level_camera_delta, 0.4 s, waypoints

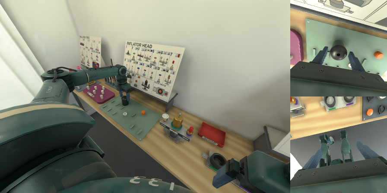R 209 280 22, 0 100 0, 79 0 -61, 110. L -151 433 570, 1 100 0, 79 -1 -62, 66. Base. Camera 496, 0 60 80, 100 0 0

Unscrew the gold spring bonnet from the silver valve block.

R500500500 L530430474500525500489 B500500500
